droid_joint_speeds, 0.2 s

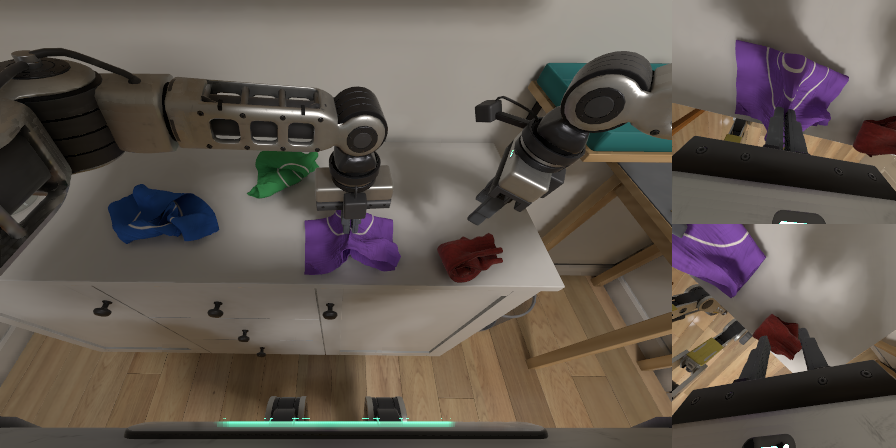R joints 101 64 -111 117 90 -68 -7, 403 -240 931, 9 15 -98, 86 -52 0, 41. L joints 83 10 -97 92 82 -82 85, 399 -26 883, 0 0 -100, 5 -100 0, 4. Torso joints 423. Base. Head 0 54. Camera 113 0 1286, 58 0 -81, 0 -100 0

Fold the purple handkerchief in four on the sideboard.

[0.00, 0.00, 0.00, 0.00, 0.00, 0.00, 0.00, 0.63, 0.11, 0.02, 0.11, 0.07, 0.11, -0.13, 0.02, 0.98, 0.000, 0.000, 0.000, 0.00, 0.00, 0.00]
